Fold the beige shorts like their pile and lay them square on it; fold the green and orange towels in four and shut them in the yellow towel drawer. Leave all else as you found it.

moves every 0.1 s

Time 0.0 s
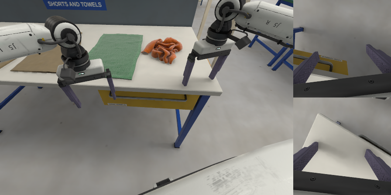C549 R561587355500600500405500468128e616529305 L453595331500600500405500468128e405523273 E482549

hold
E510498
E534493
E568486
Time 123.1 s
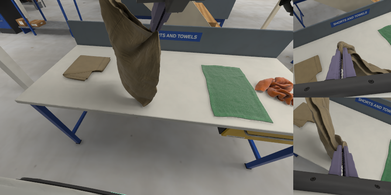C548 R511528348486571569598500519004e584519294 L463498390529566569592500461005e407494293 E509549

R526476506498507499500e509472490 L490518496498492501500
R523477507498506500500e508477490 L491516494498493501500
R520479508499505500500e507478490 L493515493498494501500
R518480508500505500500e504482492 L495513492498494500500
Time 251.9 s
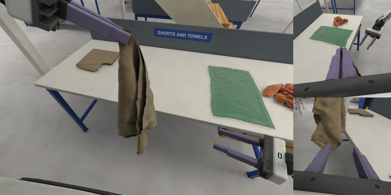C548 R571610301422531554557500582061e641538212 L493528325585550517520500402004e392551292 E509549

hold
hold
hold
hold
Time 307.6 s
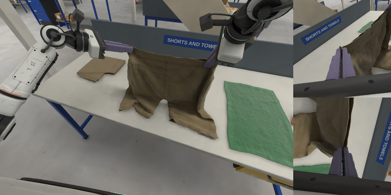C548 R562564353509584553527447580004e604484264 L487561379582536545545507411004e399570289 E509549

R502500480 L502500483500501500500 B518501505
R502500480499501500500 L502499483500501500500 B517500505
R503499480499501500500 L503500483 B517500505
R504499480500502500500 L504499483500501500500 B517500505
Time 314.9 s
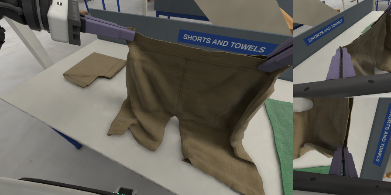C548 R567535309514585552533447578004e617478228 L494532341586536537537506407004e389559287 E509549

hold
R503506506e504507508 L503507507499499501500
R506512512499501500500e507512516 L506513513498498502500
R509516515498501500500e508514520 L508516517497497502500
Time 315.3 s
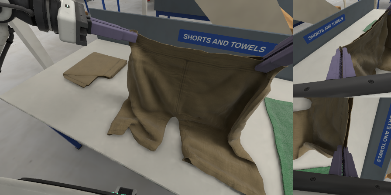C549 R569538312514585550534448578004e618480231 L496535344585538537538505408004e391559288 E509549

R509516515498501500500e508514520 L508516517497497502500
R508517516e508514520 L508518517497497502500
R509518517498501500500e507515520 L508520520497497502500
R510520519e508519522 L509521521496496502500
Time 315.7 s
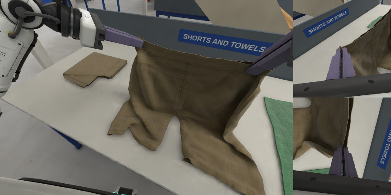C548 R572545319514587547535451580004e622486240 L500543352582543538542502409004e396561292 E509549

R511522520498501500500e506518520 L510522522496496502500
R512524521497501499500 L511524524496496503500
R512525523497500499500 L511527526495495503500
R512527524498500500500 L511528527494494503500
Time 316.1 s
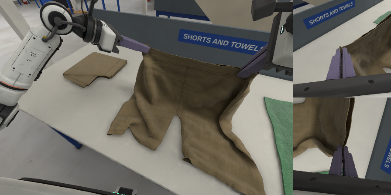C548 R577556329515589543536454581004e623492249 L505554363578549540547496412004e403563296 E509549

R513529525498501500500 L512529528495494504500
R514530526497501500500 L512531529495494504500
R514531526497500499500 L512532529494494504500
R514532526497500499500e494509519 L512532529494494504500
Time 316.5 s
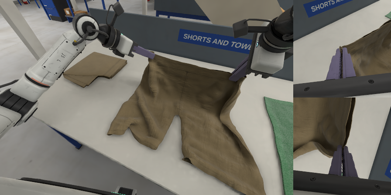C548 R583569340516591539536458583004e622497257 L510568375572557540554491416004e412564301 E509549

R514532525497501500500 L512532529494493504500
R513531524497501500500 L512533528494493504500
R513531523497501499500 L511532527494494504500
R513530522497501499500 L510531526495494503500
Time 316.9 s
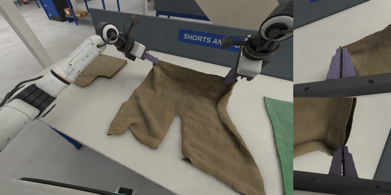C548 R588583351516593534538462585004e618503266 L516582387565564540561487422004e424564306 E509549

R512529521497500500500 L509530525495494503500
R511527519497500500500 L508528523495494504500
R510525517498501500500 L507526522496494504500
R510523516498501499500 L506523521496495503500
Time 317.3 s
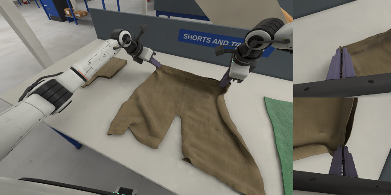C548 R592595359516594530538466586004e615510274 L521594396559570539567484428004e436562309 E509549

R509521515498501499500 L505522519496495503500
R508520513498501499500 L505520517497495502500
R508519512498500499500 L504519516497495502500
R508517511498500500500 L504518516497496503500
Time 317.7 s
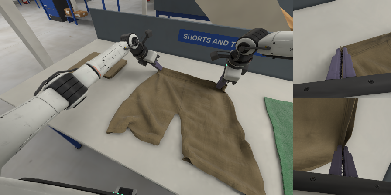C548 R595604365516595527538469587004e611516280 L524603403555574538571481432004e448558311 E509549

R508516510498501500500e490509510 L503516515497496503500
R505510506 L501510509
hold
L496502503
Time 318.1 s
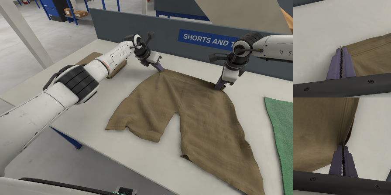C548 R596607367517595526539470587004e608519283 L525606405553576537573481434004e458553312 E509549

R502500500
L500500500500500500500
hold
L499501501
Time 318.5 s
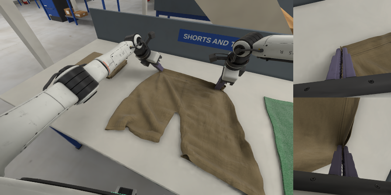C548 R596607367517595526539470587004e608519282 L525606405554576537573481434004e458553312 E509549

hold
L500500500
hold
hold
hold
